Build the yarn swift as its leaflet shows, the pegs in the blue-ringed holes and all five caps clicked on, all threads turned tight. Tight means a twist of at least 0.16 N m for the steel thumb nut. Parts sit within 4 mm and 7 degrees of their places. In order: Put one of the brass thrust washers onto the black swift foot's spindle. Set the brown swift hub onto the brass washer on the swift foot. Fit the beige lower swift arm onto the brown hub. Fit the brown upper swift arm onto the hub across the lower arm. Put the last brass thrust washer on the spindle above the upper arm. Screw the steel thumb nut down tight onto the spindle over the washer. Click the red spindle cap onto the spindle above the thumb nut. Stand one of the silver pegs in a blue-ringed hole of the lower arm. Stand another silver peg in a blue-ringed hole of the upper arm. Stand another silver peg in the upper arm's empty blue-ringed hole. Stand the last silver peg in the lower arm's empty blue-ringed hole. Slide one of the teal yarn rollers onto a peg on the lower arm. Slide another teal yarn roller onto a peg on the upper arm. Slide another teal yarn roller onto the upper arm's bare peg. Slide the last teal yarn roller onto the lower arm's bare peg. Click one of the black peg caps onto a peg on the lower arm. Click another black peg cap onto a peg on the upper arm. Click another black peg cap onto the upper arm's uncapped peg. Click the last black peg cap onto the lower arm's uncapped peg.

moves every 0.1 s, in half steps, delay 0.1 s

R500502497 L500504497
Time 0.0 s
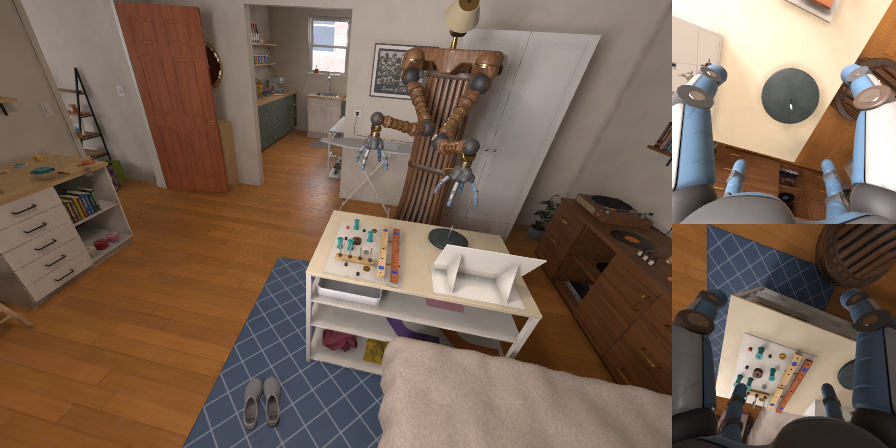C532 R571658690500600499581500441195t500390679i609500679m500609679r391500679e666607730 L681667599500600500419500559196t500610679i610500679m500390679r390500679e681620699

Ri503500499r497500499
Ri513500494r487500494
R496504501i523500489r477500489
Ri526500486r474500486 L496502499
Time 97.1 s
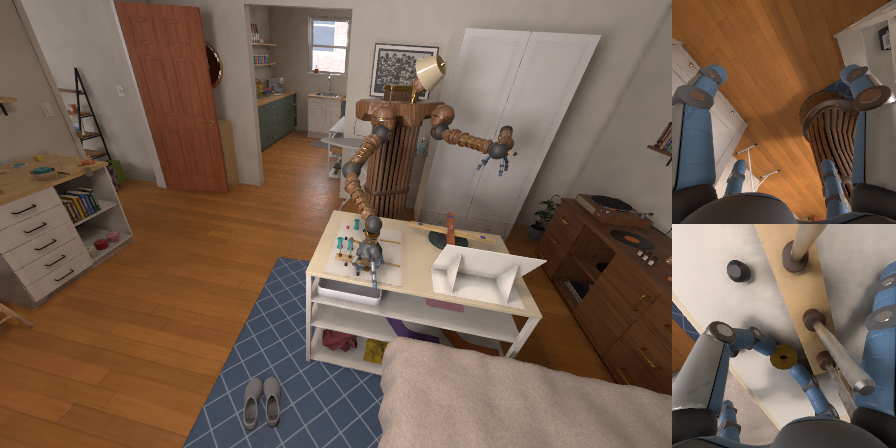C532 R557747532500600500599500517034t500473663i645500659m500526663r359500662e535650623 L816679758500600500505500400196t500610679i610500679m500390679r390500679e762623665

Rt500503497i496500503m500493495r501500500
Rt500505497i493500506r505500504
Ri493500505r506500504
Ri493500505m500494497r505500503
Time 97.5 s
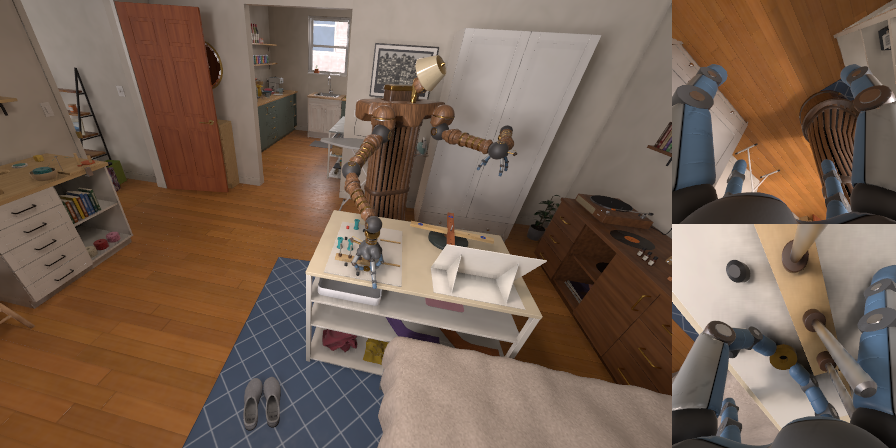C532 R557747532500600501599500517032t500473662i638500664m500524661r365500667e535650623 L816679758500600500505500400196t500610679i610500679m500390679r390500679e762623665

Ri493500505r502500502
Ri492500506r499500499
hold
R500504492497500500500t500504498m501494497r501500501
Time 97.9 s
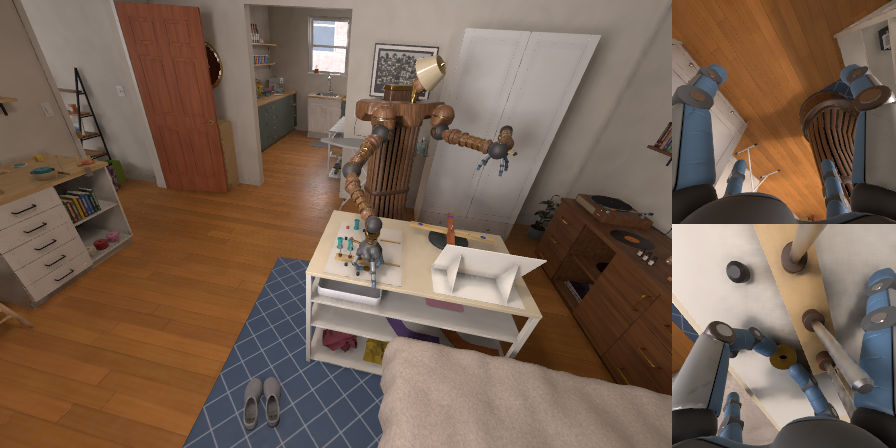C532 R557747532500600501598500517031t500473662i636500666m499524661r371500671e536650623 L816679758500600500505500400196t500610679i610500679m500390679r390500679e762623665

R500490492r505500503
R500470492e433462529
R500444492t500504499r502500501e429446528
R500424494r502500501
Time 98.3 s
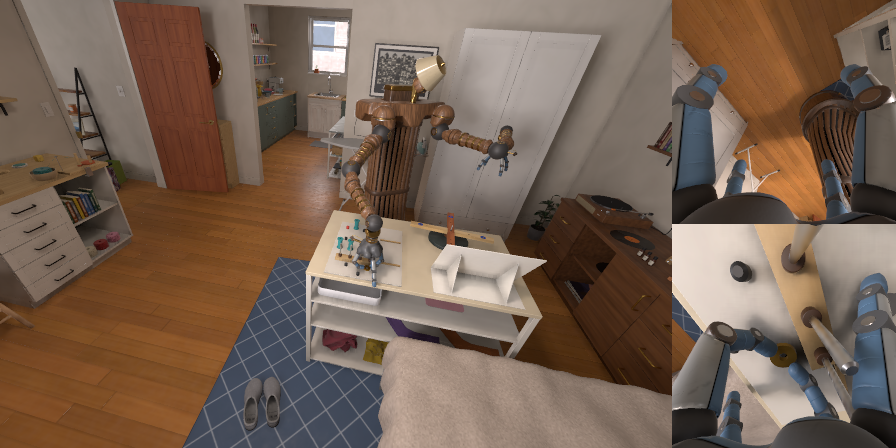C532 R557742532500600500598500517029t500474661i629500671m500523661r375500673e533645624 L816679758500600500505500400196t500610679i610500679m500390679r390500679e762623665

R508410500t500504498m500494497r502500501
R521404507t500505497e432432531
R542410517r502500501e436434532
R565424529501496499500r502500501e443444531
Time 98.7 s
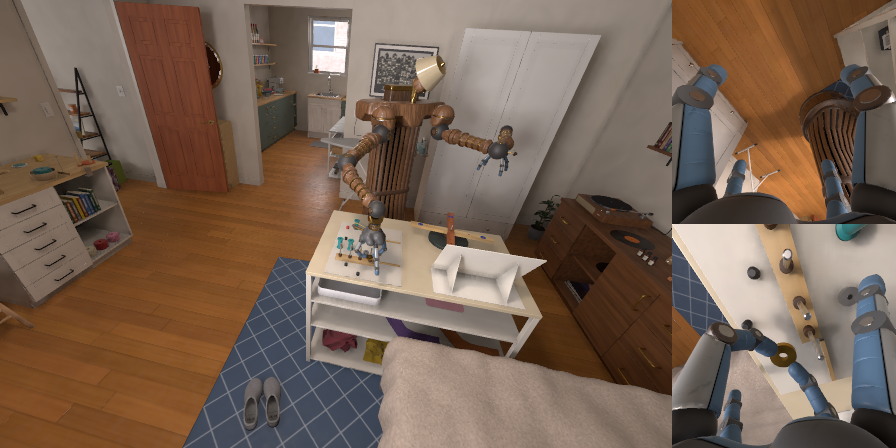C532 R560722534500600499599501517029t500475662i629500671m500523662r377500674e526635625 L816679758500600500505500400196t500610679i610500679m500390679r390500679e762622665

R579442537e452454528
R586458542503496500500e460462525
R593470543503494500500m500493496r502500501e469468520
R597478544501492499500e476470513
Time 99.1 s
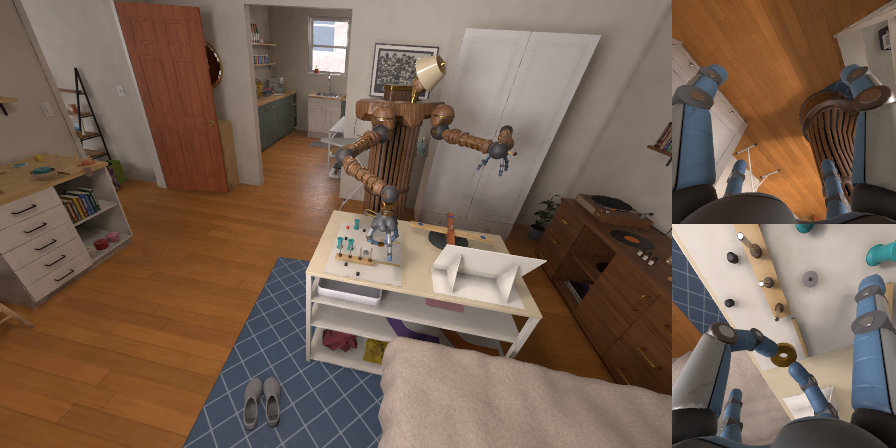C532 R577709543499600499598501520029t500475662i629500671m500523662r378500675e525629625 L816679758500600500505500400196t500610679i610500679m500390679r390500679e762622665

R599486549503492497500e480476511
R599490549504492499500e484480510
R597494547503492500500e494484503
R599498549501492499500e496484501
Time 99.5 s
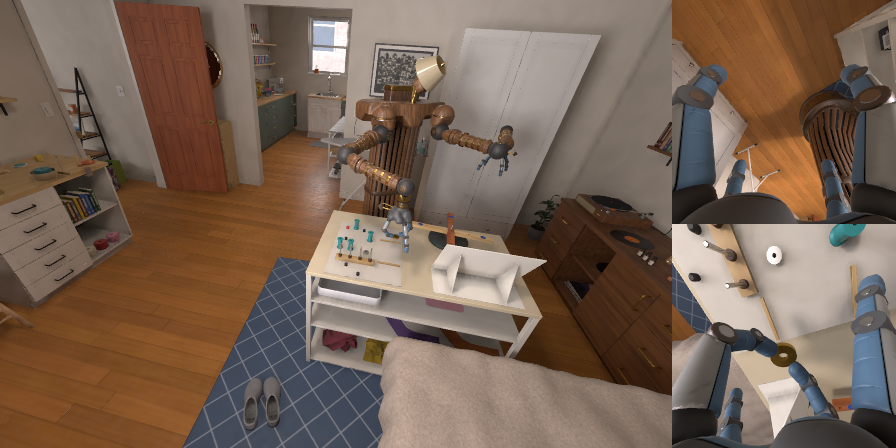C532 R597706554499600499597501526029t500475662i629500671m500523662r380500676e529627622 L816679758500600500505500400196t500610679i610500679m500390679r390500679e762623665

R600498547501494499500e503486497
R599500549501494499500e509490494
R597500547501492499500e509490494
R596500549501492499500e516488490
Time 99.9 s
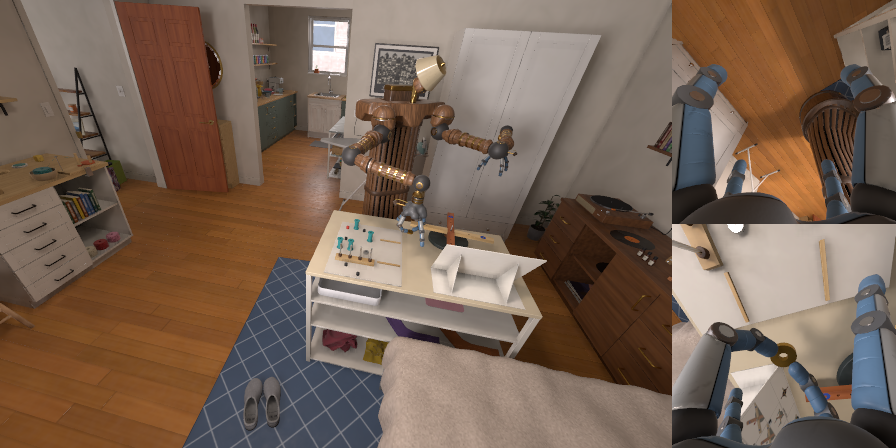C532 R619705566499600499595501531029t500475662i629500671m500523662r380500676e537627618 L816679758500600500505500400196t500610679i610500679m500390679r390500679e762622665

R597498547501492499500e521486487
R597498547501492499500e530482485
R596500549501492499500e533484485
R596498549501494499500e535488485
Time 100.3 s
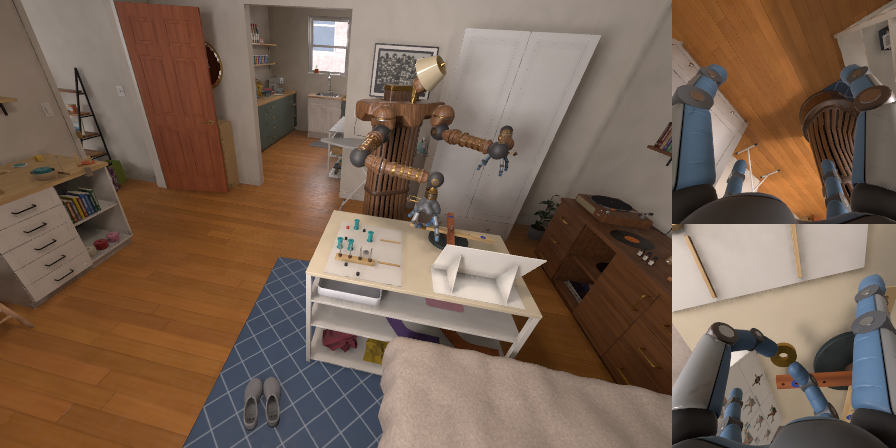C532 R640704577500600500593501536029t500475662i629500671m500523662r380500676e549627612 L816679758500600500505500400196t500610679i610500679m500390679r390500679e762623665

R596498549501494499500e541490485
R596500549501492499500e547490485
R597502547500494500500e552488485
R597502547500496500500e561486485
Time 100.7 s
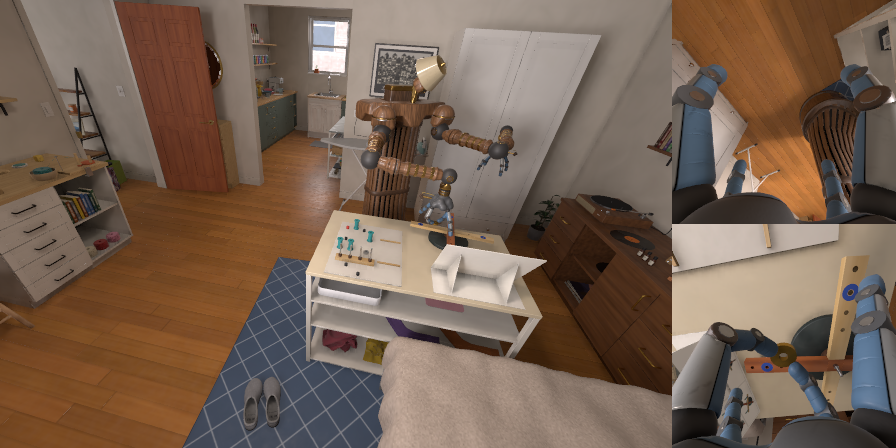C532 R661703589500600500591500541029t500475662i629500671m500523662r380500676e565628607 L816679758500600500505500400196t500610679i610500679m500390679r390500679e762623665

R594502547501496499500e564488488
R590506546501496499500e561490490
R586510542e558490493
R578512539
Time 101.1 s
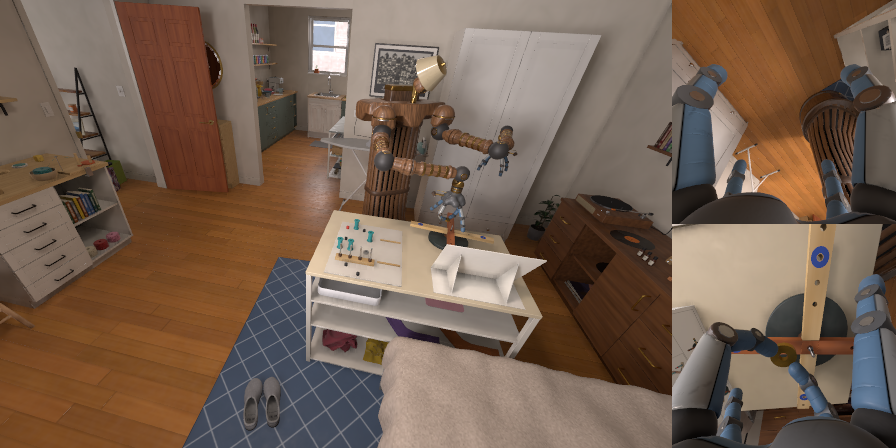C532 R681704600499600500590501543029t500475662i629500671m500523662r380500676e583629605 L816680758500600500505500400196t500610679i610500679m500390679r390500679e762623665

R563514530
R549522524
R534526514
R520528506
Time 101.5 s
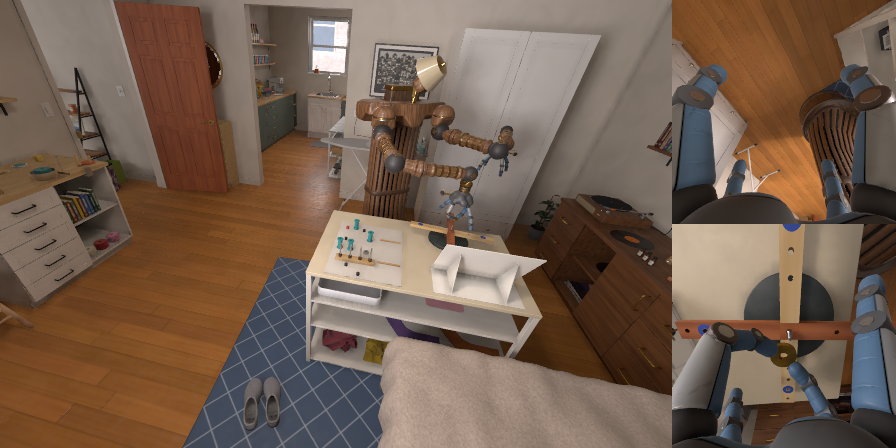C532 R694707607499600500590501543029t500475662i629500671m500523662r380500676e593632605 L816680758500600500505500400196t500610679i610500679m500390679r390500679e762623665

R508524500
R503518500
R500512497
R500508497
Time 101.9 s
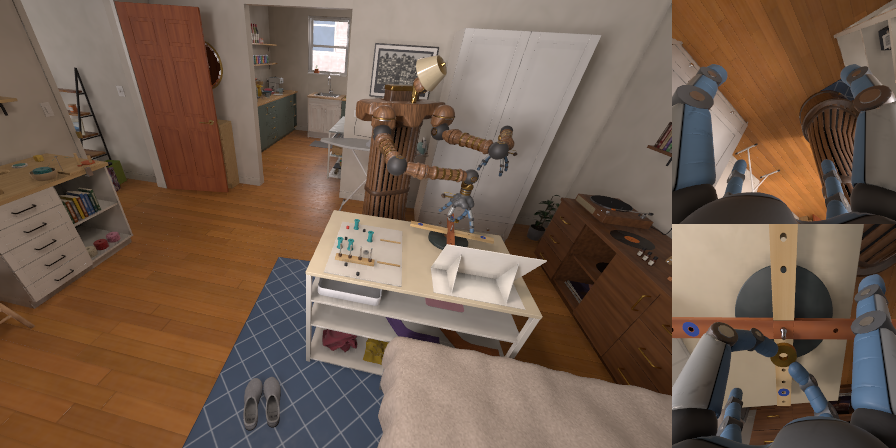C532 R696711608500600500590500543029t500475662i629500671m500523662r380500676e594634606 L816680758500600500505500400196t500610679i610500679m500390679r390500679e762622665

hold
hold
hold
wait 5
R496514499e483484497
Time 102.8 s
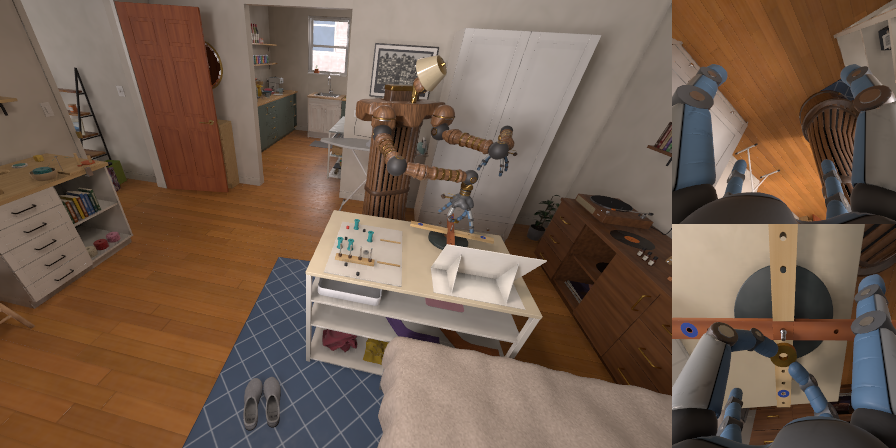C532 R696711608500600500590500543029t500475662i629500671m500523662r380500676e594634606 L816680758500600500505500400196t500610679i610500679m500390679r390500679e762623665

R490524499
R492528500
R496526499503500500500
R499524496
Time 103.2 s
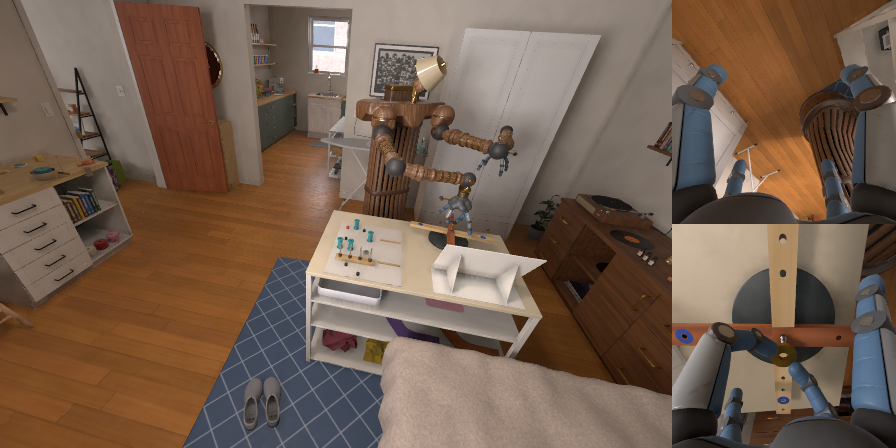C532 R694716608500600501590500543029t500475662i629500671m500523662r380500676e593636606 L816679758500600500505500400196t500610679i610500679m500390679r390500679e762623665

R500520494
R500516497
R501516499
R500520497
